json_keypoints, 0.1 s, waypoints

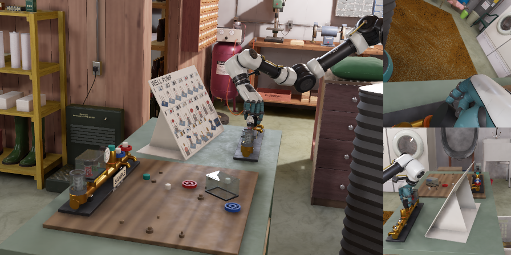R 465 -403 987, 1 0 -100, 10 99 1, 35, tips 15 13 124, 15 82 126, 6 44 74, -10 40 66, -21 39 59. Base. Camera 1891 808 1482, -65 -71 -28, -75 66 4
{"arm": {"points": [464.5, -404.0, 1107.5, 462.4, -430.8, 987.3, 468.1, -376.0, 987.6], "thumb": [14.8, 12.7, 124.3], "index": [14.6, 81.8, 125.7], "middle": [6.0, 43.8, 74.2], "ring": [-9.7, 40.2, 66.1], "little": [-21.0, 39.4, 59.5]}, "base": [0.0, 0.0, 0.000]}

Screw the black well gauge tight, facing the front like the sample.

{"arm": {"points": [465.1, -402.9, 1107.9, 463.4, -426.9, 988.0, 468.4, -379.7, 987.8], "thumb": [14.8, 17.7, 124.3], "index": [14.6, 76.8, 125.7], "middle": [5.7, 43.9, 73.5], "ring": [-9.8, 40.1, 65.6], "little": [-20.7, 39.5, 59.6]}, "base": [0.5, -0.1, -0.001]}
